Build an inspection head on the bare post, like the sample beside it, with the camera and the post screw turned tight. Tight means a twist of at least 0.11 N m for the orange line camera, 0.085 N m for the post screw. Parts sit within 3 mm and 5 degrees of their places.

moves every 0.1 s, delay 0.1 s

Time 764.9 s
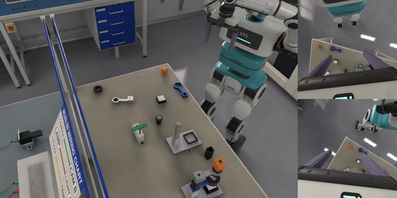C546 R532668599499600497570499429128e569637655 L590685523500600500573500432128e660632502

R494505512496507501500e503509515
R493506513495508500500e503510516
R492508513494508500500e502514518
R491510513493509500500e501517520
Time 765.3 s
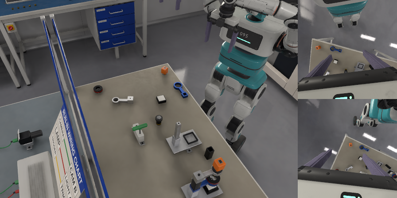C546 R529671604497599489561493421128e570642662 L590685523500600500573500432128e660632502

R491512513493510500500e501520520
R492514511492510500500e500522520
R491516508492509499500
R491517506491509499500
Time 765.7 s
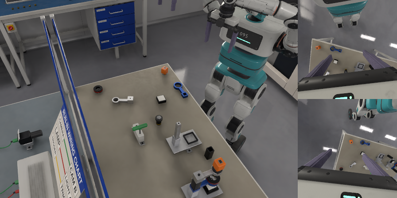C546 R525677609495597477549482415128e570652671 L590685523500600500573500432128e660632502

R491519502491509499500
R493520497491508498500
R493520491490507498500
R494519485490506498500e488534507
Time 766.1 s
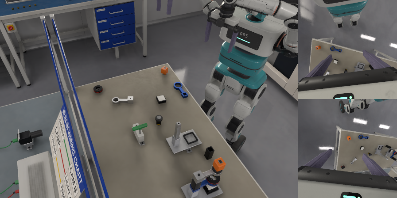C546 R521686608494593463537468413128e567666678 L590685523500600500573500432128e660632502

R496517479490504498500e484534502
R497515473491503498500e482532497
R500513468491503497500e481529493
R503511464491502496500e479528489
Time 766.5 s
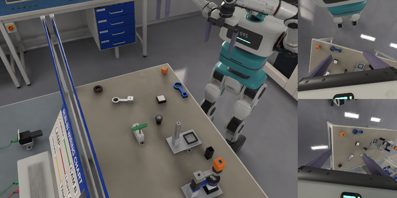C546 R520693596495586450531454417128e559681677 L590685523500600500573500432128e660632502

R506510462492503493500e478523485
R508509461494504490500e476519481
R511508459496504488500
R513507459499504488500e476510472
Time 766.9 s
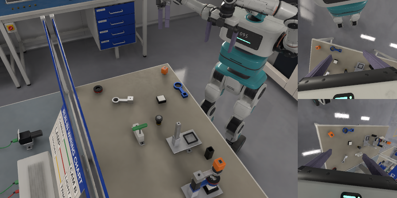C546 R523697579503581442519442421128e549689669 L590685523500600500573500432128e660632502

R515507460501504488500e477503472 Le500499499
R517507464504505488500e481497472
R517509469508507488500e482492472 Le500500499
R514514477511509489500e487489475
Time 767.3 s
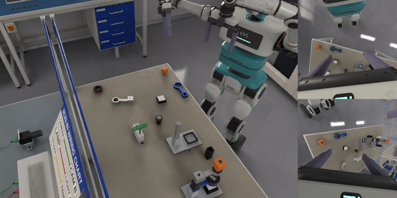C546 R530700563514584447502446416128e539689656 L590685523500600500573500432128e660631502

R511515484513510491500e490489479
R509515489514511492500e491485477
R507513492514511494500e494483481
R505511494514512497500e496481483
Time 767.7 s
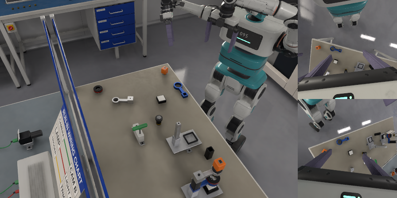C546 R534707557517591463481466408128e535682646 L590685523500600500573500432128e660632502

R503510497514512499500e497482483
R501509499513512500500e499481485
R499507501512513501500e500482487
R498504503511513502500e501483488
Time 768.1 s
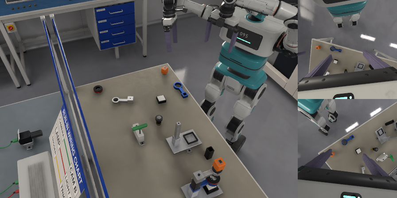C546 R535711556512597480463485408128e535674639 L590685523500600500573500432128e660632502

R497503504510512503500e502483490
R495502505509511504500e503484492
R495502505508510504500e504484493
R495501505507509503500e504486494
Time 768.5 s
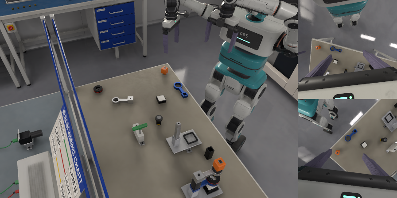C546 R533712558505600492448496415128e536667635 L590685523500600500573500432128e660632502

R495499505505508503500e503489496
R496499504504507503500e503491497
R497500503503505502500e502494497
R498500502502504502500
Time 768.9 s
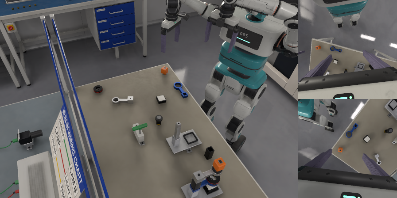C546 R531712560501600499439500421128e537663634 L590685523500600500573500432128e660632502

R498500502
R499500501501500500500
hold
hold
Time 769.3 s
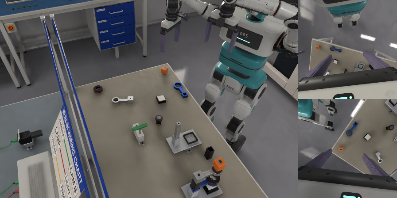C546 R531712561500600500437500422128e537662633 L590685523500600500573500432128e660632502

hold
B504500495
B515500482
B529499465
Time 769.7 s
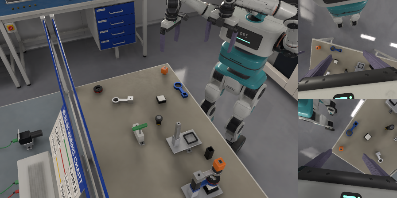C546 R529711562500600500436500423128e536662634 L587685523500600500572500430128e657632500

R497502499 B540498450
R498502500 B548497441
R500500502 L499501501 B552497437
R500499501500501500500 B550498438
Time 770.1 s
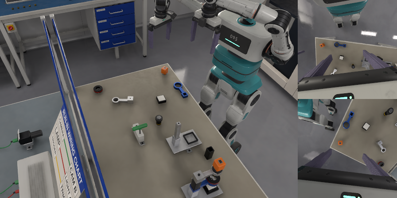C546 R512711571500600500423500436128e532663641 L562685522500600500559500419128e627632488

L499500501 B544498445
R501500500500500500500 L501499501 B534498458
B521499474
R502499500 B507500490
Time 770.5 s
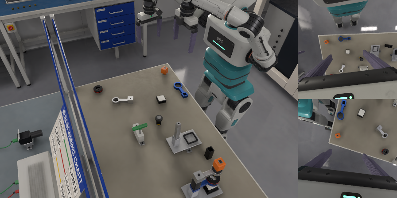C546 R499712580500600500415500447128e529663647 L542686526501600500547500412128e603632483

R502498499 L503499499
hold
hold
hold
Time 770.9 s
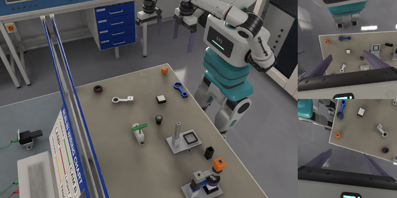C546 R500711580500600500415500447128e529662647 L543685525500600500547500412128e603632482

hold
hold
L494508497500501500460
L486518493500501500460
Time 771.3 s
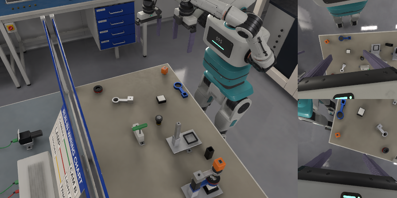C546 R500711580500600500415500447128e529662647 L542687525500600500547500412128e602633482

L478529490500502500460
L473535488500503500460
L471538486500503500476e481518497
L472539487500503500500
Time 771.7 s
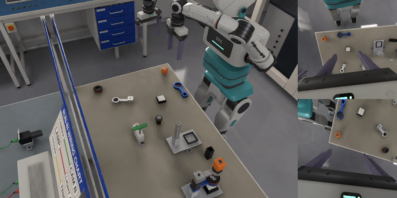C546 R500711580500600500415500447128e529662647 L531701520501600500543500410072e594640480

L477542489500503501500
L483546492500503501500
L488548494500503501500
L492549496500503501500e490517495
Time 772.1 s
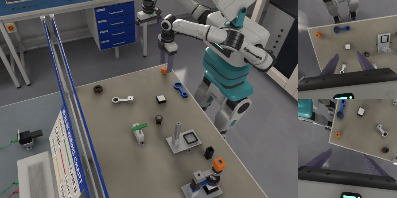C546 R500711580500600500415500447128e529662647 L523722516501600500539500408072e587650478

L495550498500503501500e491516496
L496550499500503500500e489519496
L497550498500503500500e489521496
L498549499500503501500e489521498
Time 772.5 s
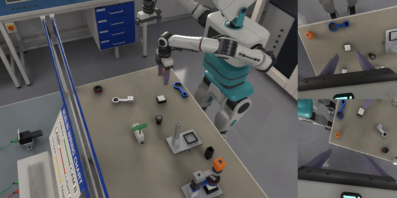C546 R500711580500600500415500447128e529662647 L521744515501600500535500406072e582658476

L499546500500503501500e490521499
L499542500500502500500e491520500
L499532499500502500500
L499521500
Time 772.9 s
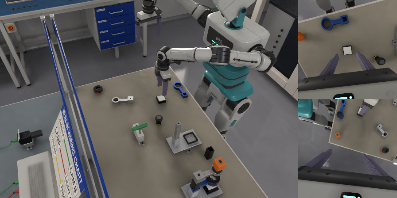C546 R500711580500600500415500447128e529662647 L520762515501600500531500405072e578667476

L500510500
hold
hold
hold
hold
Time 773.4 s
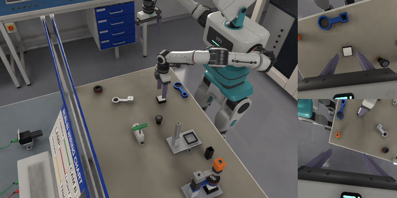C546 R500711580500600500415500447128e529662647 L520765515500600500531500405072e577668476

L500500500
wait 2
L500509500
L500518499
L500524499
L500525500
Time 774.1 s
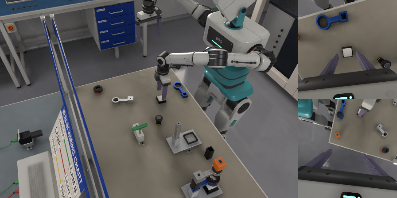C546 R500711580500600500415500447128e529662647 L520770515500600500531500405072e576672476

L500522500
L500516500
L500508501
hold
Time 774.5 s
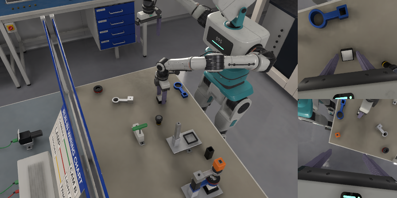C546 R500711580500600500415500447128e529662647 L520779515501600500531500405072e575676477

L500500500
L500500499500500501460
L500500499500500501460
L500500500500500500460
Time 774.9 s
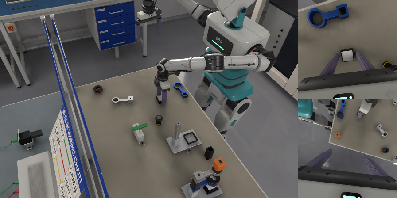C546 R500711580500600500415500447128e529662647 L520779515500600500531500405072e575676477

hold
hold
L500500500500500500460
L500500500500500500490
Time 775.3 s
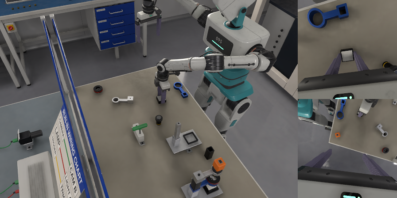C546 R500711580500600500415500447128e529662647 L520779515500600500531500405049e575676477

L500500500500500500490
L500500500500500500490
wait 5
L502491496
L506482490e508484491
L513480476500499500500e514479481
L519484463e520481471
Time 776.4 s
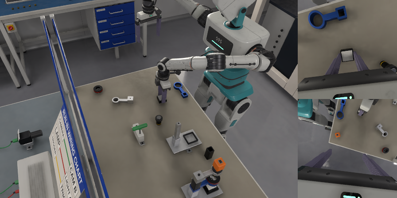C546 R500712580500600500415500447128e529662647 L522774511499600500531500405049e578670472

L522489457500498499500e524486466
L524493456500498499500e526490466
L524495455e529498462
L524495455500499499500e531503462
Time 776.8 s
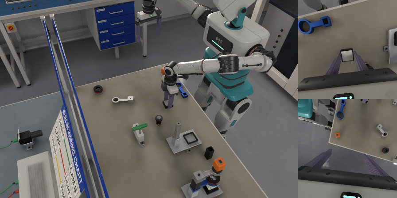C546 R500712580500600500415500447128e529662647 L532770492499600500533500406049e590666456

L524496455500498499500e533507464
L523496455499498500500e534506468
L524497456499498500500e535508471
L524497455e536511473
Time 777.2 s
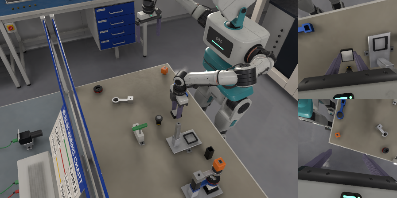C546 R500711580500600500415500447128e529663647 L542768472499600500536500407049e606669440

L524499455500499499500e535511477
L523500456500498499500e536514479
L522503458
L519507463500498500500
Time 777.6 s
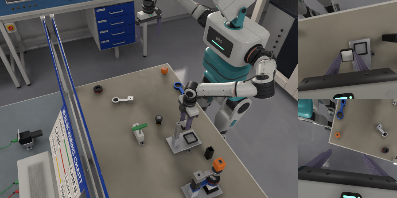C546 R500711580500600500415500447128e529662647 L552768452500600500538500407049e622675431

L513510475
L507511486
L503507494e502507498
L501502499499500500500e501505499
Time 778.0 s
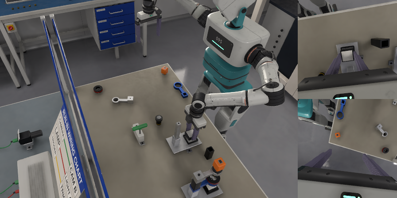C546 R500711580500600500415500447128e529662647 L558772442500600501539501408049e627678429

L500499500
hold
hold
hold
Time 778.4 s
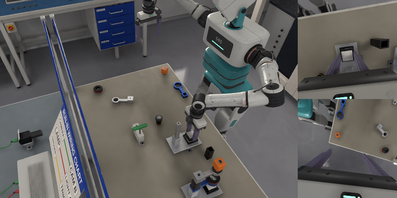C546 R500711580500600500415500447128e529663647 L558772442500600500539500408049e627679428

hold
L500500500
L500501500
L500503500
L500505500
L500505500
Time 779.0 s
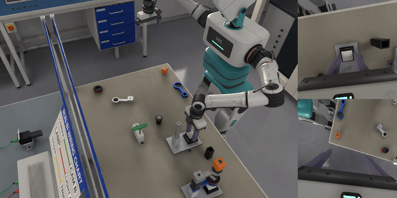C546 R500711580500600500415500447128e529663647 L557773442500600500539500408049e627679428

L500505501
L500505501
L500505500
L500503500
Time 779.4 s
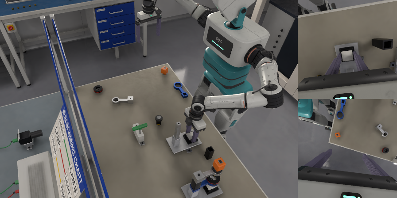C546 R500711580500600500415500447128e529663647 L557775442500600500539500408049e626680428

L500501500
hold
hold
L500501500500500500511
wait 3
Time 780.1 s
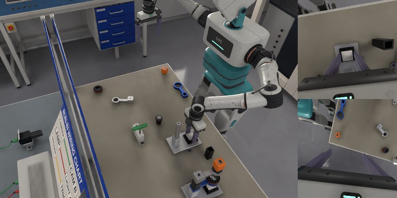C546 R500711580500600500415500447128e529663647 L557776442500600500539500408060e626681428

hold
hold
R506506494500501500460 L500488500500499500500
R514513487500501500460 L500474500500497500500
R522520480500501500460 L500461500500493500500
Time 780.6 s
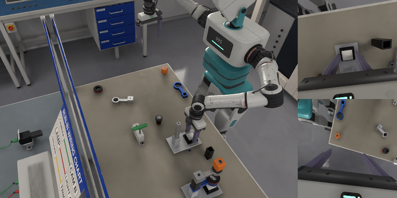C546 R503714578500600500415500448127e529663646 L557770442500600500541500409060e627679428

R527525474500502500460 L501452500500489500500e508479503
R529528472500502500460 L502448500500487499500
R530528472499502500474e493496483 L503447500501487499500
R530528471499503500500e493495479 L505447500501487500500
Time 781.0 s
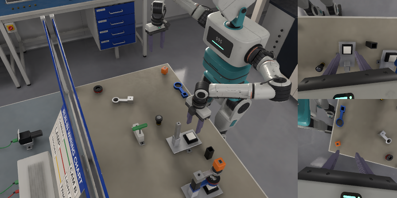C546 R515726566499600500413500450060e526662640 L558748442500600500557500418060e632670430

R531528471e491496475 L508448501500487500500
R531528472499502499500e491498472 L514451501500487499500
R529528472499503499500 L520453502500487499500
R529528471499503500500 L524457502500487499500
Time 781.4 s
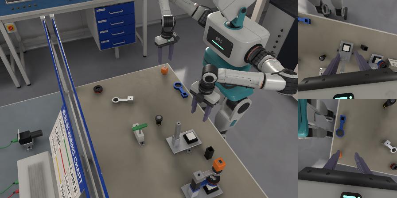C546 R528739553500600500411500454060e521660626 L564726443500600500572500431060e639663431

R531528471499502500500 L523461501500489500500
R530528471499502500500 L518471501500492499500
R529528471500502500500e497501456 L512481502500496499500
R529528472500502500500e500503454 L506491501
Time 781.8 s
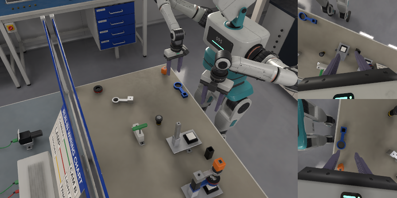C546 R542752540500600501410500457060e519661607 L572712444500600500581500441060e645660432

R530528472499502500500e502507455
R528526473499503500500e504509457
R524523476e505510462
R518518482499501500500e505508472
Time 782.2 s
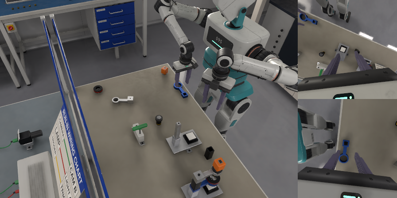C546 R554763528499600501408500460060e521665587 L573711444500600500581500441060e645660432

R513512488 L500500500
R506505494
hold
hold
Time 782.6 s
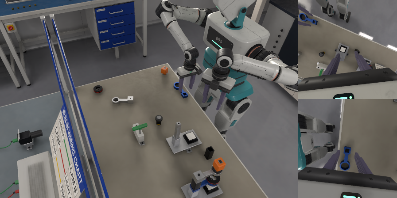C546 R557766525499600500408499461060e522666582 L573711444500600500580500441060e645660432

hold
hold
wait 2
R500508500
R500517500500500499500
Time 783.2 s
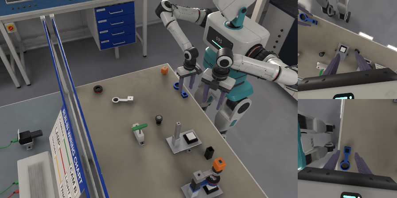C546 R557767525499600500408499461060e521667582 L573711444500600500580500441060e645660432

R500524500
R500526500
R501522500
R500515500
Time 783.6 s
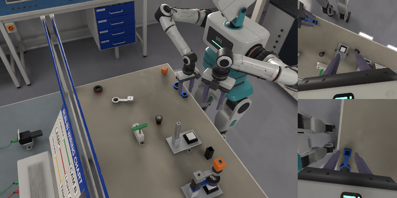C546 R557777525500600500408501461060e521673579 L573711444500600500580500441060e645660432

R500507500
R500502500
hold
R500500500500500500460
R500500500500500500460
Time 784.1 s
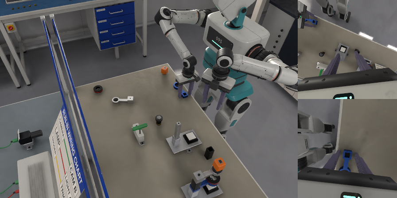C546 R557780525500600500408500461060e521674578 L573711444500600500580500441060e645660432

R500500500500500500460
R500500500500500500460
R500500500500500500466
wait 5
R498491500500505500500
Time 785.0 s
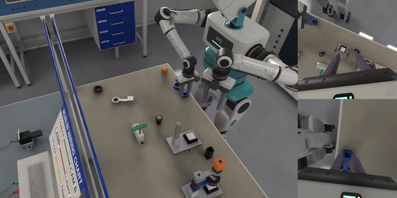C546 R557780525500600500408500461033e521674578 L573711444500600500580500441060e645660432

R494481500500512500500
R485474500500521500500
R475470500500528500500e500480519
R468471500501532500500
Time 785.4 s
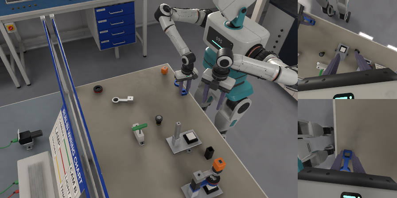C546 R554773525500600499402500478033e520670582 L573711444500600500580500441060e645660432

R465474501501533500500
R464475501500533501500
R463476500500533501500
R463477500501533500500
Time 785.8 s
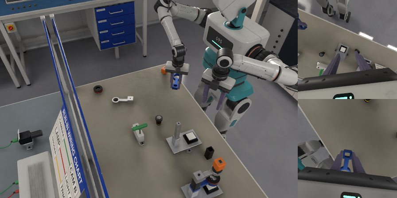C546 R537759525500600499406500534033e520662594 L573711444500600500580500441060e645660432

R463478501501532500500
R465478501500530501500
R469480500500527501500
R477485500500518500500
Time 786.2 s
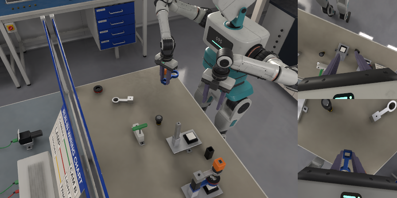C546 R521750526500600500433501574033e520659598 L573711444500600500580500441060e645660432

R484491500500509500500
R492495500e503495497
R498498500e503495497
Re501499499
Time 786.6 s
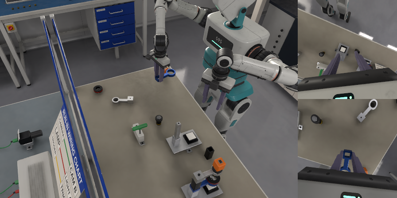C546 R515746526500600500443500582033e521658598 L573711444500600500580500441060e645660432

hold
B500500501
B500500507
B502500517
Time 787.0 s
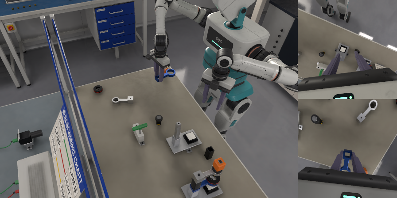C546 R516746525500600500443501582033e521658597 L573711443500600500581500441060e646660432

R500500500501500500500 B504500529
R500500499 L501501499501499500500 B505500541
B506500551
B507500560
